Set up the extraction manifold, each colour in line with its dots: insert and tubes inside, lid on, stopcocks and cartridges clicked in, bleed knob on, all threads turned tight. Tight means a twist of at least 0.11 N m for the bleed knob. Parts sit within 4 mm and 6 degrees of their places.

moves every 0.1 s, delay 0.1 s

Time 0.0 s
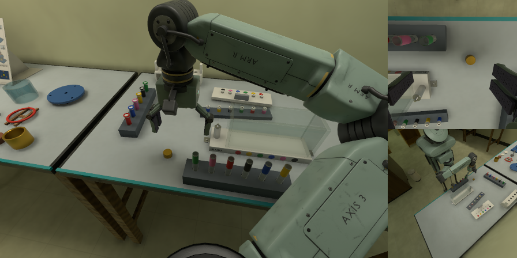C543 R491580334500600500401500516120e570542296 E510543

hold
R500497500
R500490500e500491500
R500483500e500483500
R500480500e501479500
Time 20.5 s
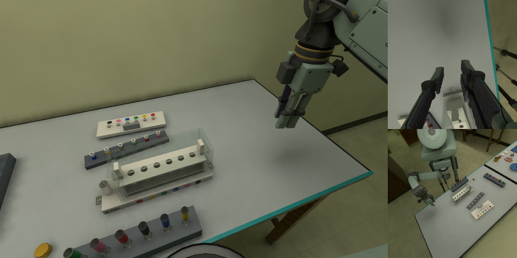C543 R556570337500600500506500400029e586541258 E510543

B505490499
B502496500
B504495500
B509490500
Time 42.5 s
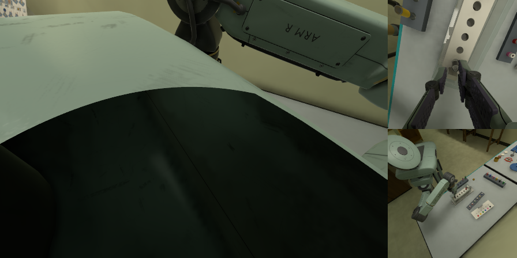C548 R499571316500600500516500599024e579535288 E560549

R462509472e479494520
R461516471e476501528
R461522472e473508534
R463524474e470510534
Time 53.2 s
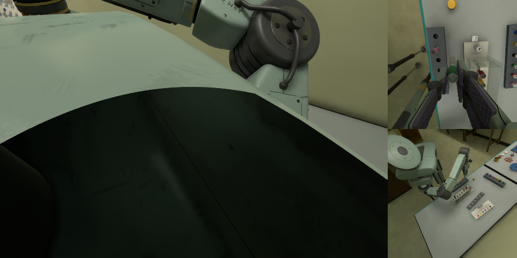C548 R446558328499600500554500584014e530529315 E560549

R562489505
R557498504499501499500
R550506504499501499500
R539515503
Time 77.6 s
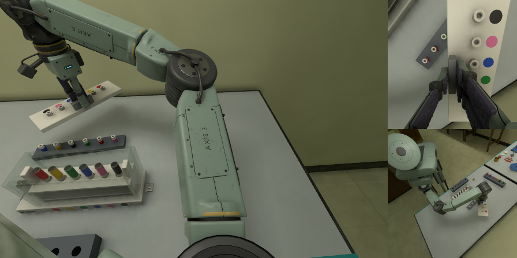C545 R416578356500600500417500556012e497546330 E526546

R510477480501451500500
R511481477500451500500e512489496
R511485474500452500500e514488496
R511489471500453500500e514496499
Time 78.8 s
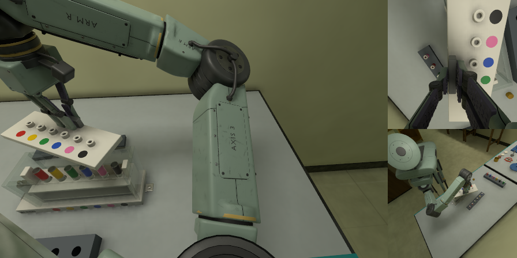C545 R429567321500600500474500403012e511543329 E526546

R505505481499479500500e503502501
R503505487500486500500e506496498
R502505493500492500500e506494497
R501503497499496500500e503496498
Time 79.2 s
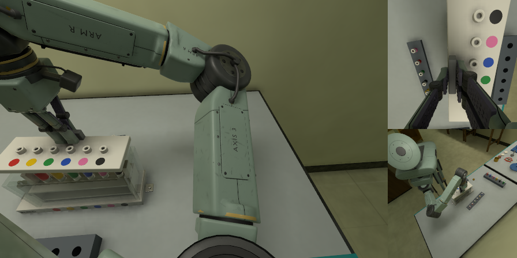C545 R431569313500600501504501400012e512545330 E526546

hold
hold
hold
R500504500499499500500
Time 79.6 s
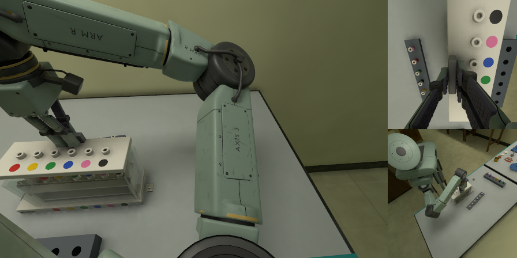C545 R432570313500600500508500400012e513544329 E526546

R500509500
R500510500
R500508500499500500500
R500507500
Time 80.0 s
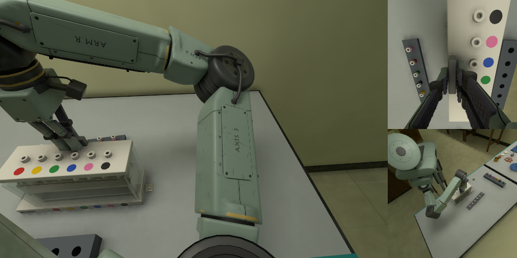C545 R432574313500600500509500400012e514546330 E526546

R500507500
R500504500
hold
hold
R500499500
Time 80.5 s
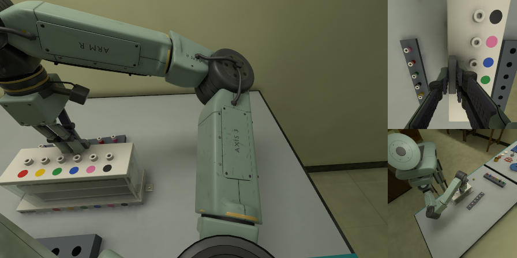C545 R432576313500600499509499400012e514547331 E526546

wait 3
R500500500500500500510
hold
R500501500
hold
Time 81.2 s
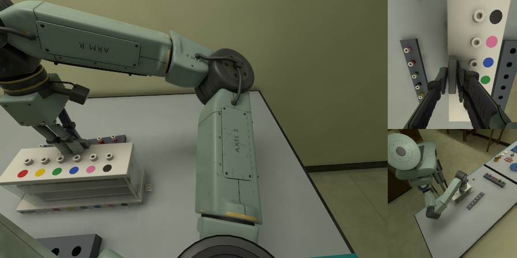C545 R432576313500600499509499400020e514547331 E526546

hold
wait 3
R500492499
R500484499500499500500
R500479500500500500500
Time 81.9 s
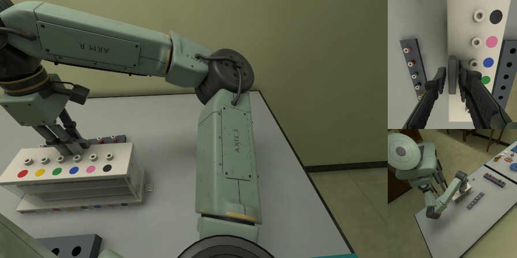C545 R432575313500600499509499400022e514547330 E526546

R499479503500503500500
R497482513500510500500
R495486523500517500504
R494495531500524500500
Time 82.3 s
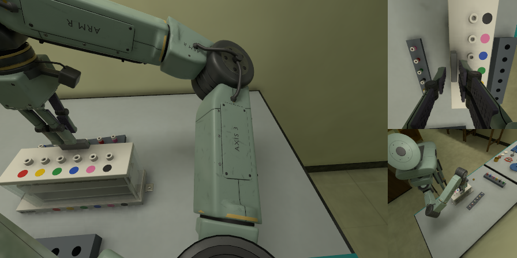C545 R431567315500600499503499400022e512542329 E526546

R492504535500531500500
R491518536501537500500
R491530534501541500500
R491541531501543500500
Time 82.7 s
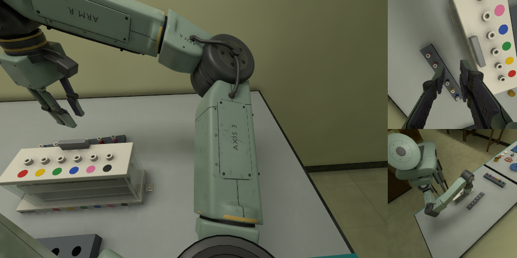C545 R428568328500600499461499408026e512540328 E526546

R491548527500543500500
R492552523500542500500
R492553520501540500500
R494545515501532500500
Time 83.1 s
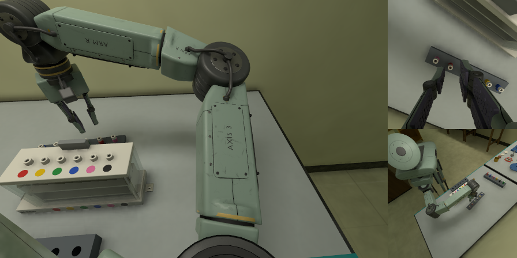C545 R424587340500600499415500447026e512544330 E526546

R495538511501525500500
R497521506500514501500
hold
hold
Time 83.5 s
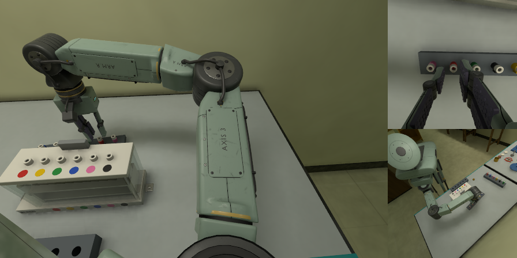C545 R422602345500600499402500480026e511549331 E526546

R500499500501500500500
R500500500
hold
R500501500
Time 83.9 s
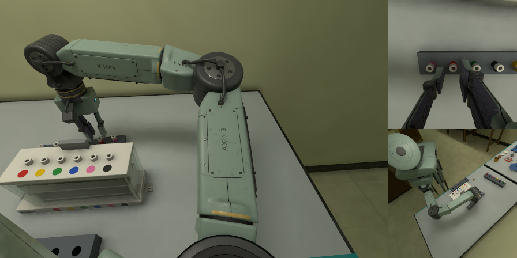C545 R422602345500600500402500481026e511549331 E526546

R500507500
R499513500e500503501
R499517500e500504501
R499517500500500500482
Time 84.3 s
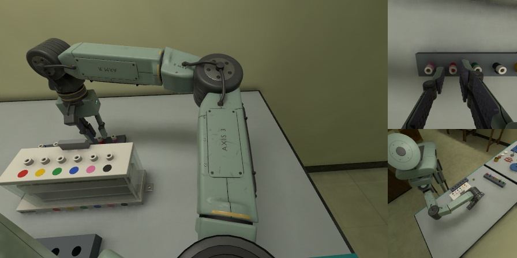C545 R422605345500600500402500481026e511550332 E526546

R500512500
R500506500
hold
hold
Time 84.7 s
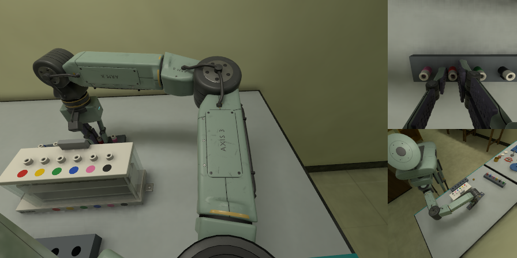C545 R422609345500600500402500481016e511552332 E526546

hold
hold
hold
R500491500
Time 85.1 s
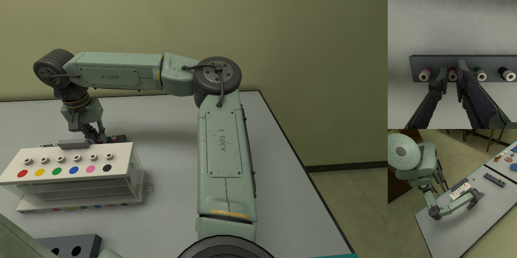C545 R422610345500600500402500481013e511552332 E526546

R500481500
R500473499500504500500
R500472496500509500500
R499472493500516500500
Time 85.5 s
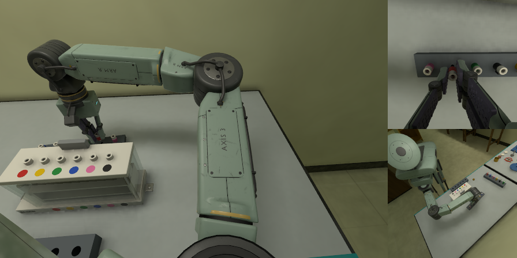C545 R422603345500600500401500483013e511549331 E526546

R498472491500522500500
R496473489500529500500
R495475487500533500500e494491497
R494477485500537500500e493492497
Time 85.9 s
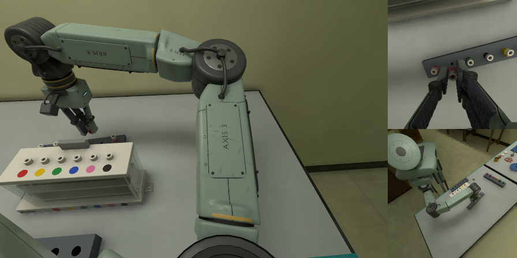C545 R421592341500600500401500513013e510541328 E526546

R494479484499540500500e492494498
R494480483499543500500e492492496
R493480481500546500500e491494497
R492481480500547500500e491493496
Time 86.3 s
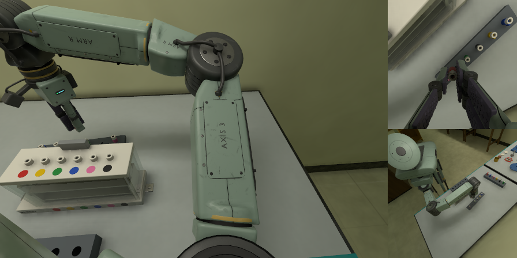C545 R418583335500600500423500564013e507538327 E526546

R492482479500547500500e490494497
R493483479500548500500e491493496
R493484478500549500500e490493496
R493485478499548500500e491493496
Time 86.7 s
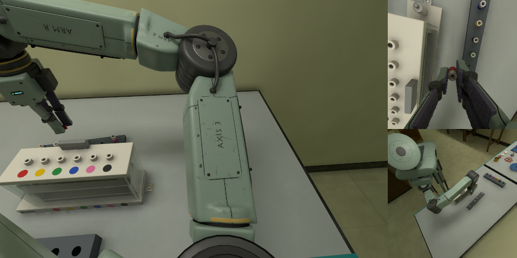C545 R415575326500600501480499598013e503535326 E526546

R493487477499548500500e489498498
R494489477500548500500e491495496
R495491477500546500500e491497498
R495493478500544500500e493494496
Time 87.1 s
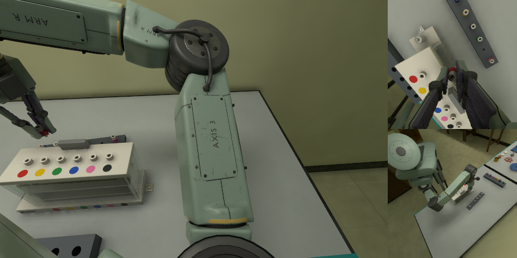C545 R413569317500600500547500589012e499533324 E526546

R496495479500542500500e492500499
R497498481500538500500e494498498
R497499481499535500500e495500499
R499501484499530500500e495502500
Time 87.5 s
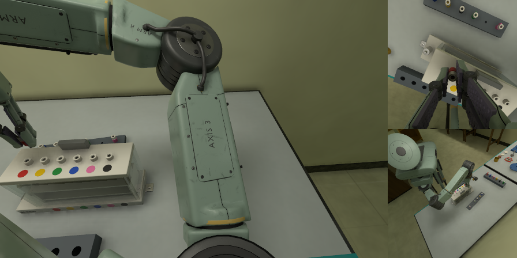C545 R411567307500600501591500542012e496532323 E526546

R500504487500525500500e498501500
R500506492500517500500
R500506495500511500500
R500504498
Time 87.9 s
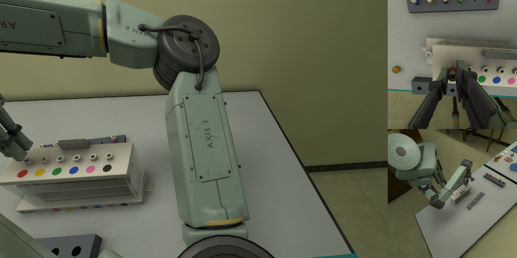C545 R411568302500600501599500513012e495532323 E526546

hold
hold
hold
R500502500
R500505500
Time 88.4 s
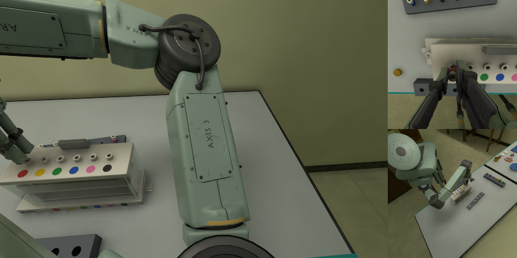C545 R411569302500600500600500509012e496531323 E526546

R501509500500501500500
R500511501
R500514500
R500516500
